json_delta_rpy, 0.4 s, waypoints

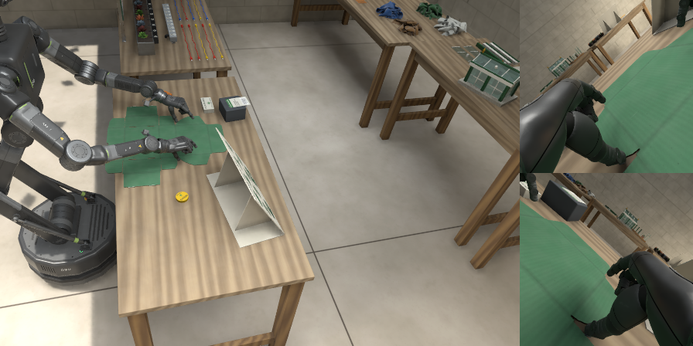R 647 -122 37, 42 17 -89, 83 34 45, 57, tips 16 -3 125, 15 95 126, 6 43 75, -10 40 66, -21 39 60. L 649 134 37, 41 -18 -89, -83 34 -45, 56, tips 13 2 125, 15 -95 126, 6 -44 75, -10 -40 66, -22 -39 60. Base. Camera 597 -1570 1324, 20 69 -70, 98 -19 9

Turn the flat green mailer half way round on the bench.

{"right": {"position": {"x": -0.1, "y": -2.2, "z": -3.7}, "rotation": {"roll": -0.4, "pitch": -0.2, "yaw": 0.1}, "grip": 0.62, "thumb": {"thumb_x": -3.2, "thumb_y": -2.3, "thumb_z": -0.4}, "index": {"index_x": 0.0, "index_y": 0.2, "index_z": 0.0}, "middle": {"middle_x": 0.5, "middle_y": 0.1, "middle_z": -0.1}, "ring": {"ring_x": -0.1, "ring_y": 0.1, "ring_z": -0.4}, "little": {"little_x": 0.3, "little_y": 0.0, "little_z": 0.1}}, "left": {"position": {"x": 2.1, "y": -1.2, "z": -3.3}, "rotation": {"roll": 0.0, "pitch": -0.5, "yaw": 0.0}, "grip": 0.56, "thumb": {"thumb_x": 1.0, "thumb_y": -3.0, "thumb_z": 0.0}, "index": {"index_x": 0.0, "index_y": -0.6, "index_z": -0.2}, "middle": {"middle_x": 0.8, "middle_y": 0.2, "middle_z": -0.3}, "ring": {"ring_x": -0.1, "ring_y": -0.6, "ring_z": 0.5}, "little": {"little_x": 0.2, "little_y": 0.1, "little_z": 0.0}}, "base": {"forward": 0.0, "left": -0.1, "turn_left": 0.0}}
